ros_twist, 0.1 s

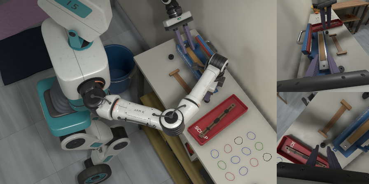R 531 -298 62, 0 0 -100, 73 68 0, 32. L 548 -50 71, 10 -76 -64, -99 -13 0, 32. Base. Camera -54 -970 1620, 17 45 -88, 93 -37 -1

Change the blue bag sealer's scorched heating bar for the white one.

right_twist: {linear: {x: 0.000, y: 0.000, z: 0.000}, angular: {x: 0.00, y: 0.00, z: 0.00}}
right_gripper: {position: 0.042}
left_twist: {linear: {x: 0.000, y: 0.000, z: 0.000}, angular: {x: 0.00, y: 0.00, z: 0.00}}
left_gripper: {position: 0.047}
cmd_vel: {linear: {x: 0.000, y: 0.000}, angular: {z: 0.00}}
